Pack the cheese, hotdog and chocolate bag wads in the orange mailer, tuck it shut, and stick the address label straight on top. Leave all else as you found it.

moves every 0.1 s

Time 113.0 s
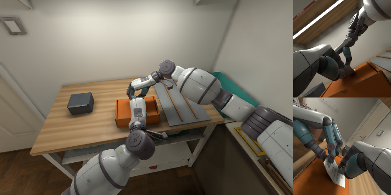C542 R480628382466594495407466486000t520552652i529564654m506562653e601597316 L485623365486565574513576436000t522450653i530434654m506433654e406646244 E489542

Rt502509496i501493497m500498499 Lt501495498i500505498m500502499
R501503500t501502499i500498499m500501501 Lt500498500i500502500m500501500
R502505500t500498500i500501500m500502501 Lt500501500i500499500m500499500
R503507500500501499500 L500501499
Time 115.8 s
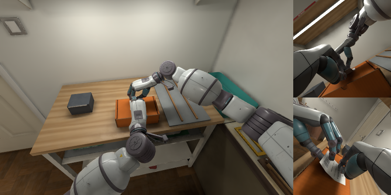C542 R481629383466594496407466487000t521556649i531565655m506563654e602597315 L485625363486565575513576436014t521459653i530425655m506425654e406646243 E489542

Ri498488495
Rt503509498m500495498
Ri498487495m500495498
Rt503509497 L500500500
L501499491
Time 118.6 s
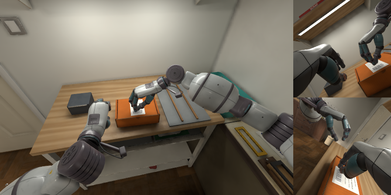C542 R486625364466594496407466487000t520556650i531567655m506565654e617595306 L453610340491574566510567426020t521462653i530422655m506421654e371631225 E489542

R545474501t501468502i500527500m500523500e530481487 Lt500511500i500489500m500489500
R549480501i499518499m501515499e530484483 Lt500511500i500489500m500489500
R550482502m501506498e530484481 Lt500509500i500491500m500491500
R550482502t500497500e528483481
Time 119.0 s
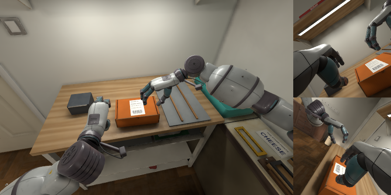C542 R507613365466594496407466487053t521521653i530595655m506594655e630588300 L453610340491574566510567426050t521477653i530406655m506407654e371631225 E489542

R550482501i500501500e527483481
R550483501e526482481
R550484501e524482481
R547484502e520483483
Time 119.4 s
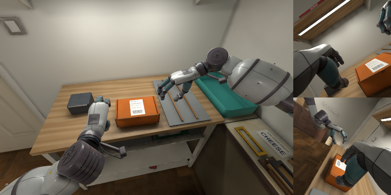C542 R525607365466594496407466487056t521520653i530596655m506596654e642580291 L453610340491574566510567426055t521479653i530404655m506404654e371631225 E489542

R537487502e515486487
R525492501
R512496501
hold
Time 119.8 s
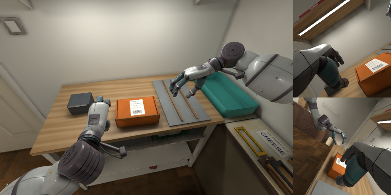C542 R540601366466594496407466487056t521520653i530596655m506596654e646576287 L453610340491574566510567426055t521479653i530404655m506404654e371631225 E489542

hold
hold
hold
hold
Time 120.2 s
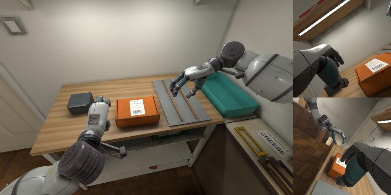C542 R540601366466594495407466487056t521520653i530596655m506596654e646576287 L453610340490574566510567426055t521479653i530404655m506404654e371631225 E489542

hold
hold
hold
hold
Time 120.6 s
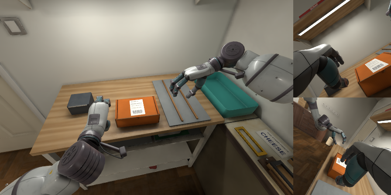C542 R540602366466594495407466487056t521520653i530596655m506596654e646576287 L453610340490574566510567426055t521479653i530404655m506404654e371631225 E489542

hold
hold
hold
hold
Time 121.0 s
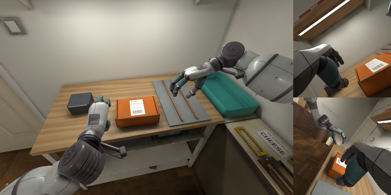C542 R540602366466594495407466487056t521520653i530596655m506596654e646576287 L453610340490574566510567426055t521479653i530404655m506404654e371631225 E489542

done
